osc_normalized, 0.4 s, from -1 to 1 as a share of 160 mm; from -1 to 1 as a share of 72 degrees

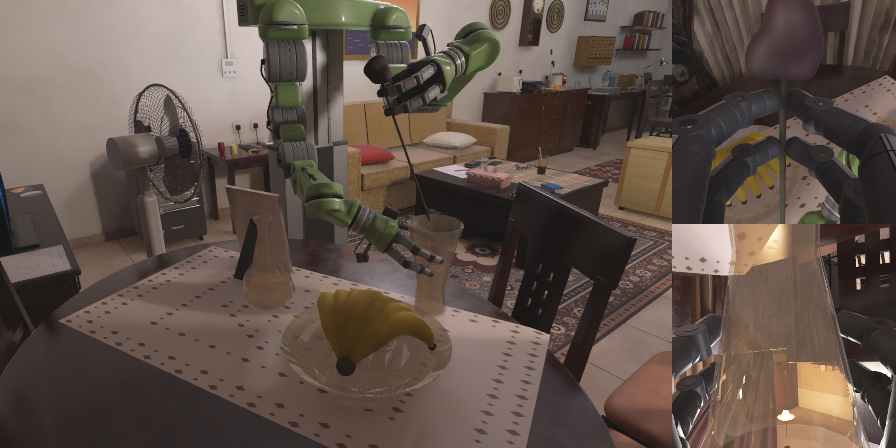R 660 -200 129, 60 66 -46, -73 68 2, 68, tips 18 -45 147, 18 40 146, -18 47 147, -18 -49 147. L 624 -297 449, 1 -93 -36, -99 4 -14, 0, tips 18 7 147, 18 -9 146, -18 -9 146, -18 8 146. Camera 1243 -868 526, -76 55 -35, 59 81 -1

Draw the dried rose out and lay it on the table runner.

[0.000, 0.000, 0.000, 0.000, 0.000, 0.000, 0.15, 0.000, 0.000, 0.000, 0.000, 0.000, 0.000, 0.000, 0.000, 0.000, 0.000, 0.000, 0.000, -0.013, -0.036, 0.188, 0.000, 0.000, 0.000, 0.99, 0.000, 0.000, 0.000, 0.000, 0.000, 0.000, 0.000, 0.000, 0.000, 0.000, 0.000, 0.000]
